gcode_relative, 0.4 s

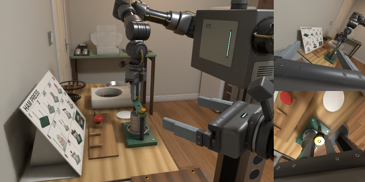R 435 -125 1004, 1 0 -100, -71 -71 0, 29. L 497 419 1179, 45 -89 -7, -89 -45 9, 110. Camera 715 763 1364, -29 -89 -34, -95 30 2

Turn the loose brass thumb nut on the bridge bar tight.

T1 G91 G1 X-0.1 Y0.7 Z-0.2 A0.6 B0.3 C-46.3 S20.5
T2 G91 G1 X0.0 Y0.1 Z0.0
